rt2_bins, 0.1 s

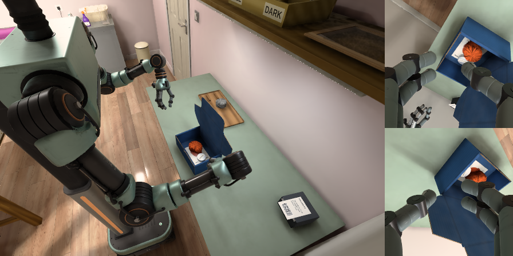R 491 -234 231, 4 49 -87, -75 58 30, 29, tips 0 -24 146, 12 23 147, -12 23 147. L 372 201 269, -3 -50 -87, 84 46 -30, 30, tips 0 24 145, 12 -23 147, -12 -23 147. Base. Camera 264 -597 925, 21 65 -73, 95 -32 -2

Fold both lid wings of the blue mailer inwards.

0 128 128 128 128 128 128 195 128 128 128 128 128 128 128 128 128 128 128 128 128 128 128 194 128 128 128 128 128 128 128 128 128 133 117 137
